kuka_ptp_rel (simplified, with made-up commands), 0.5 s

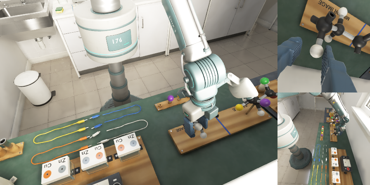R joints 1 70 64 18 41 -13, 757 38 187, 12 20 -97, 0 98 21, 44. Torso joints 408. Base. Camera 914 -285 683, -61 31 -73, 49 87 -4

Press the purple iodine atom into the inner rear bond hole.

PTP_REL {A1 -2.57, A2 -10.63, A3 22.12, A4 -0.06, A5 -19.42, A6 0.53}
